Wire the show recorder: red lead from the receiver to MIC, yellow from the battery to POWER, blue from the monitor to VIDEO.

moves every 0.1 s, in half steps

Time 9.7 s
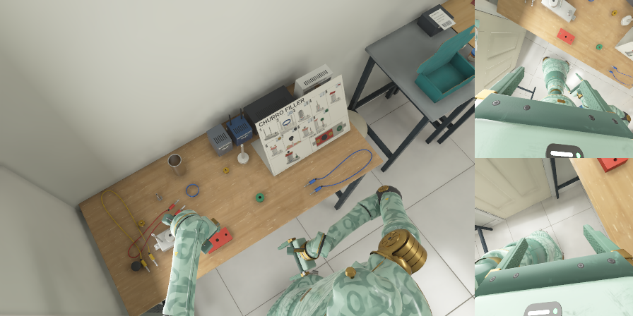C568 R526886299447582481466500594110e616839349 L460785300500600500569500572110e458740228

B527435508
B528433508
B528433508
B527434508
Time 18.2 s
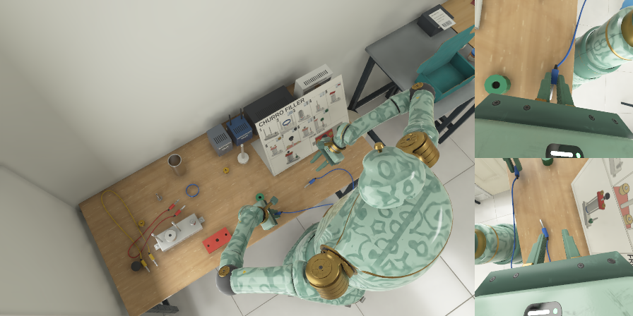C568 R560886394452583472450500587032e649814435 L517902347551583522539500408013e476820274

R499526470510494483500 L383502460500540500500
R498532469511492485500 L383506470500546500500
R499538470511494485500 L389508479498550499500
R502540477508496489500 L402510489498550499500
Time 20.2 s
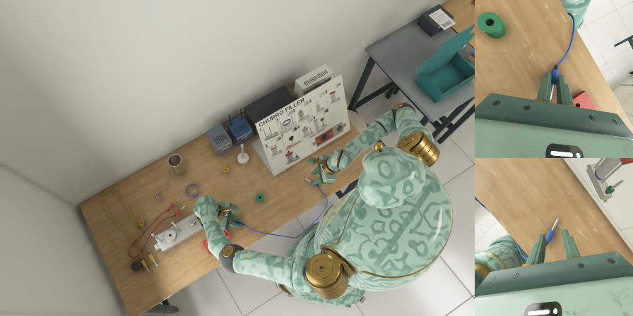C568 R560898385465594498497500600032e638835425 L480905340555583489481500402013e479821291

R504500491499554494500
R503500492499554494500
R503502492499550494500
R504504491499544494500e487528471
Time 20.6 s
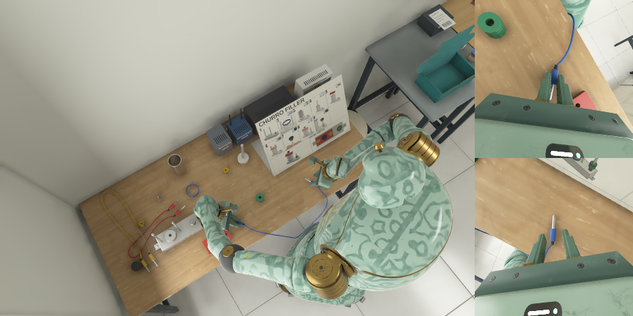C568 R561898384471595510534500594032e636843418 L480905340555583489481500402013e479821291

R505506494500534497500e488520479
R504508495500522497500e493514485
hold
R501500498500502500500
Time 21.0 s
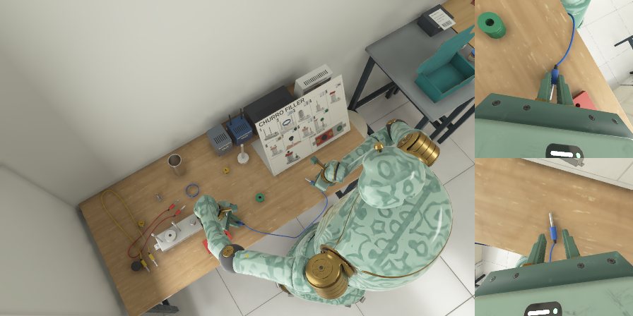C568 R561900383475596514550500587032e635846415 L480905340555583489481500402013e479821291

hold
hold
hold
R500502500500502500500
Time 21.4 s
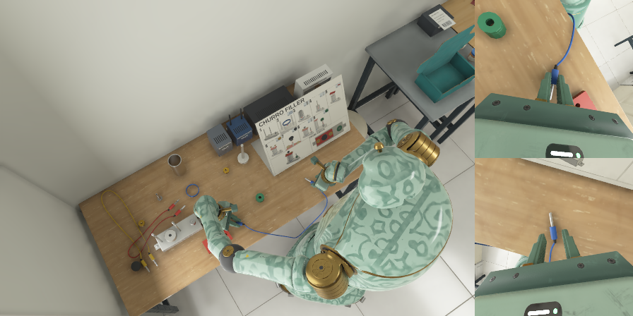C568 R562900383475596515550500587032e635846415 L480905340555583489481500402013e479821292

R500506497500504500500
R501510496500506500500
R502510497500508500500
R502510497500506500500
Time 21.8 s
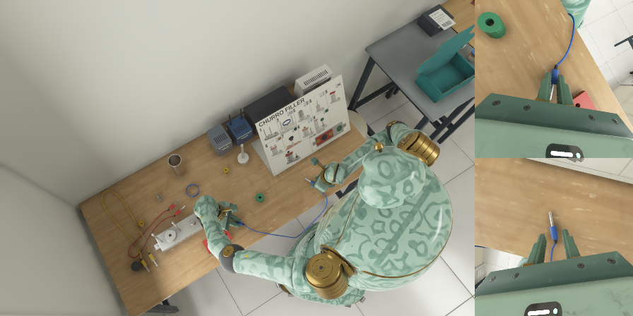C568 R562902382475596515554500584032e635847413 L480905340555583489481500402013e479821292

R501510498
R501512498
R501512498
R501512498
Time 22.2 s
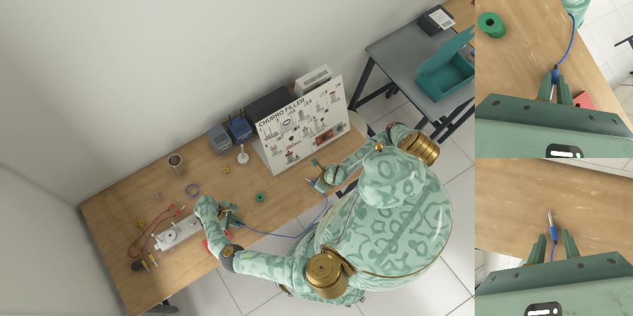C568 R562904382476596516555500584032e635847413 L480905340555583489481500402013e479821292

R500510500
R500510500
R501510498
R501510498
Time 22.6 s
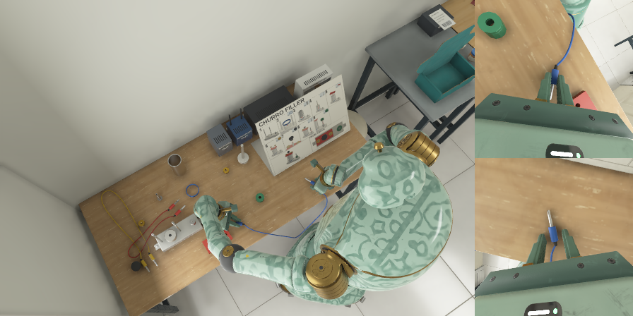C568 R562906382476596516555500584032e635848412 L480905340555583489481500402013e479821292

R500510500
R500500500
hold
hold
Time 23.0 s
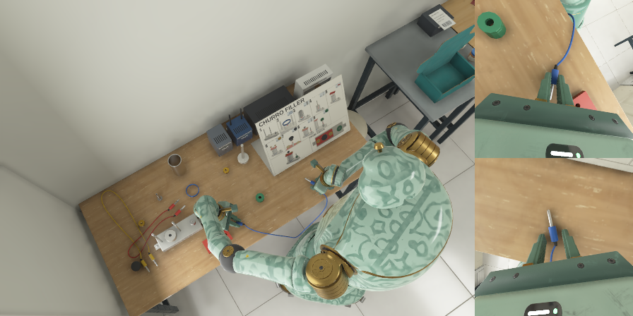C568 R562906382476596516555500584032e635848412 L480905340555583489481500402013e479821292

hold
hold
hold
R500502500
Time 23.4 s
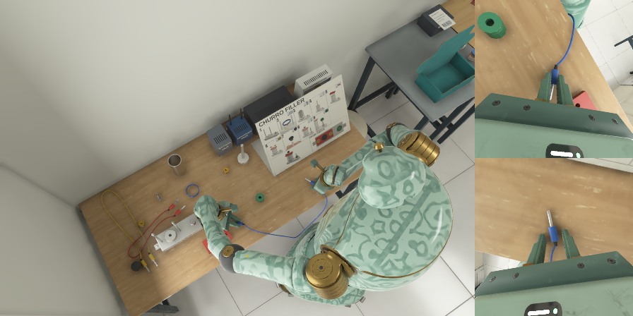C568 R562906382476596516555500584032e635848412 L480905340555583489481500402013e479821292

R500504500500502500468
hold
hold
hold
hold
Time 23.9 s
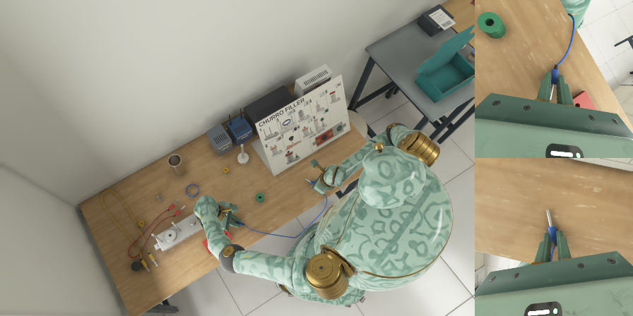C568 R562906382476596516555500583013e635848412 L480905340555583489482500402013e479821292

hold
R491486491500494497500 L507472500500506500500
R481466479497488493500 L516444502500514500500
R460454456494478488500 L530414502498528499500
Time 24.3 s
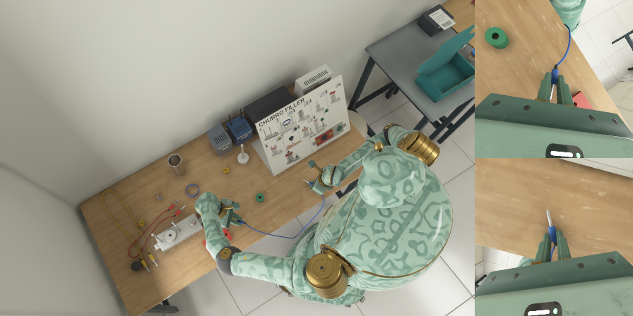C568 R559902379478597513550500586013e633849411 L482898340553583486475500403013e477818289

R444456438492468484500 L546400504500542497500
R432460427492462480500e383516470 L555396505500550497500
R429466424492458477500 L555402505498554496500
R435474429494462478500 L551414505496550495500e493448537
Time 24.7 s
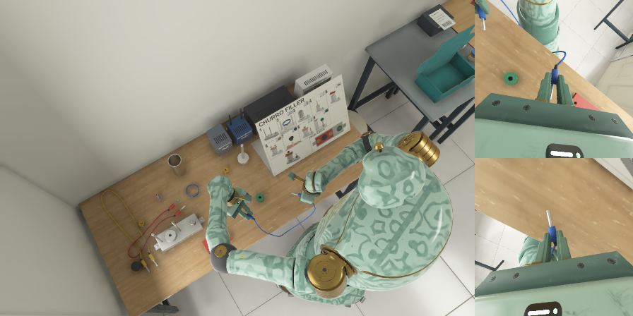C568 R545895364490599503524499597013e611852405 L493877341546583468442500418013e473807290

R444480438494466481500 L548424505497544498500
R459486454498476486500 L536444504498532499500
R473492469499484492500 L523464502498522499500
R488496486498492496500 L512482501498512499500
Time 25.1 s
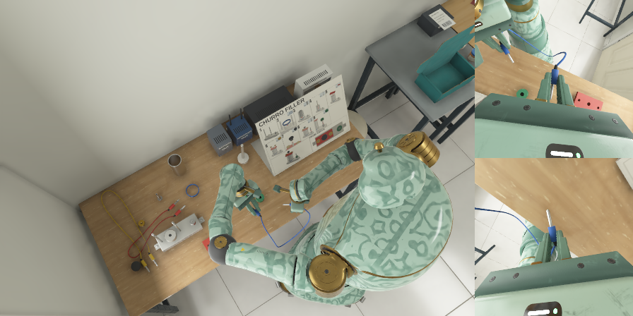C568 R538893355500600501508499600013e594850398 L499867342538582458427500432013e472800296

L504494501498504499500
hold
R501500498
hold
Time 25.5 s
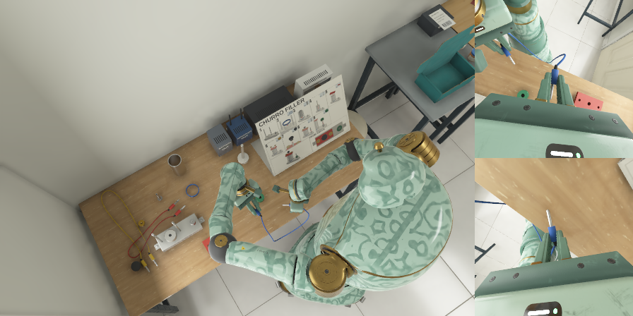C568 R537892355500600500508500600013e594850398 L499867342539582457426500432013e472799296

hold
hold
hold
B503503502
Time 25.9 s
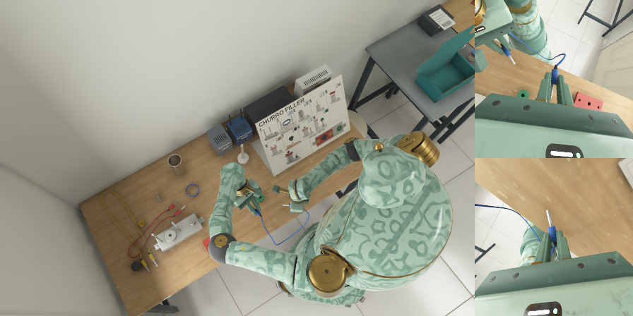C568 R537892355500600500508500600013e594850398 L499867342539582457426500432013e472799296

B508508505
B513513508
B517518511
B521523514
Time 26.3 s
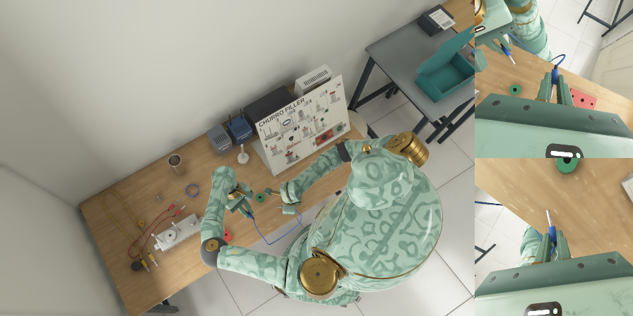C568 R528893352500600500506500600013e585850397 L490867339540582458428499431013e466799293

B524526516
B526528517
B527528517
B526527516
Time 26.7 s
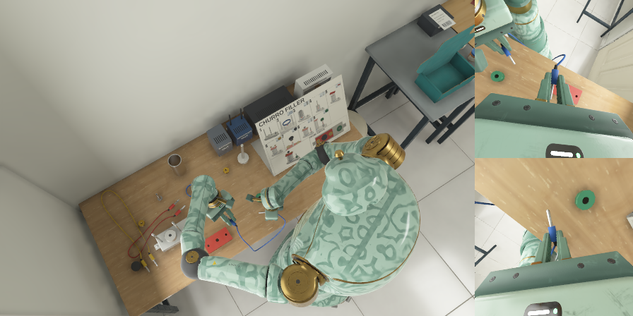C568 R510893347500600500501500600013e565850395 L473867332542582460432500427013e452799285

B523525515
B520522513
B517517510
B512512507
